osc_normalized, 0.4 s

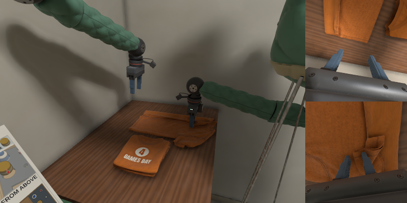R 548 -134 23, 3 2 -100, 48 -88 0, 30. L 767 58 212, 7 4 -100, -48 88 0, 66. Base. Camera 26 562 501, 71 -59 -38, -65 -76 -4

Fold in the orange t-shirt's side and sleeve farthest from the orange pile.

[0.001, 0.001, -0.029, 0.000, 0.000, 0.000, 0.45, 0.000, 0.000, 0.000, 0.000, 0.000, 0.000, -0.21, 0.000, 0.000, 0.000]
